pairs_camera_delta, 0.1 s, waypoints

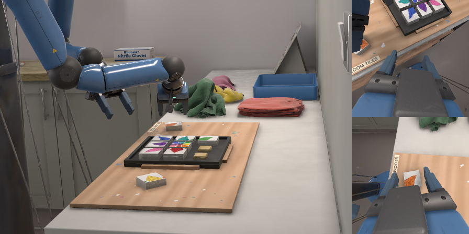R -10 -22 1884, 0 57 82, 100 -6 4, 70. L -177 -17 1791, 48 80 -37, -77 18 -61, 70. Base. Camera 459, -5 -98 -22

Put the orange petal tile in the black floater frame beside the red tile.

R: position x=+1 y=+20 z=+4 rotation rx=+0.0 ry=+0.1 rz=+0.0 | L: position x=+0 y=+0 z=+0 rotation rx=+0.1 ry=+0.5 rz=+0.2 | base forward=+0 left=+0 turn_left=+0.0
